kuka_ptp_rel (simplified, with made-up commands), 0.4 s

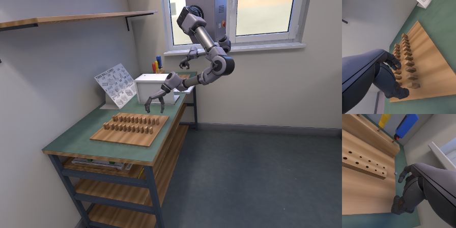R joints -18 38 102 13 -46 28, 417 -499 886, 6 -12 -99, 98 -19 8, 23, tips 15 20 108, 23 73 109, 5 44 74, -11 40 66, -27 37 59. L joints -52 24 122 -39 -55 60, 200 446 900, -5 40 -92, -90 -42 -13, 65, tips 15 -6 124, 24 -87 125, 5 -87 125, -14 -86 122, -36 -87 109. Torso joints 559. Base. Camera -416 1291 1417, 45 -76 -47, -88 -46 -11

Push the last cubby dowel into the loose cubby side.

R: PTP_REL {A1 2.53, A2 -2.73, A3 -11.39, A4 -3.78, A5 7.93, A6 -9.32}
R: GRIP(23.1)
L: PTP_REL {A1 0.03, A2 -0.13, A3 -0.01, A4 -0.04, A5 0.04, A6 -0.09}
L: GRIP(65.2)
